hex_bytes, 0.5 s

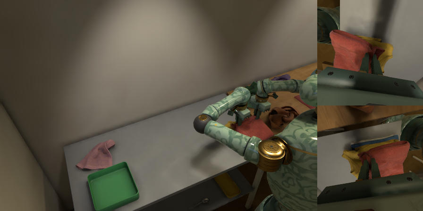R 522 1011 1065, -4 100 -7, 45 -4 -89, 9. L 405 1008 1015, 8 100 0, -44 3 90, 9. Base. Camera 1152, -4 64 77, 100 6 0

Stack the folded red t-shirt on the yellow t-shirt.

81F73D9667BA7EB800F518058B89748377FB7F7F2B800800800
